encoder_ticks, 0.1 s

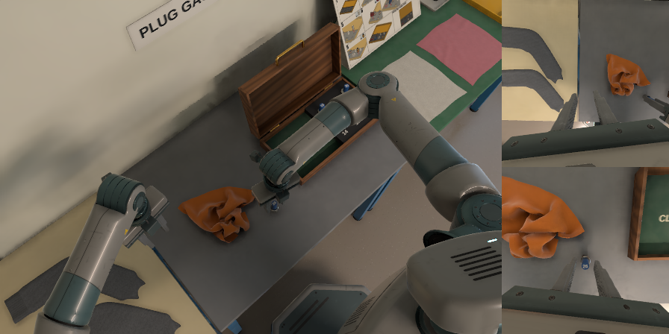R joints 74 30 -90 119 -106 90 -79, 485 -85 51, 0 0 -100, -21 -98 0, 43. L joints 94 45 -84 107 -85 98 -109, 580 235 241, 0 -1 -100, 14 -99 1, 40. Torso joints 712. Base. Camera 200 233 1176, 34 -28 -90, -68 -73 -3
2891,2384,1026,3399,842,3070,1150,43,3116,2558,1097,3269,1087,3158,809,40,712,0,0,2048

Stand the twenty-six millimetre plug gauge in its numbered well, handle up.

2891,2384,1026,3396,843,3070,1143,5,3115,2558,1097,3269,1087,3158,809,40,712,0,0,2048
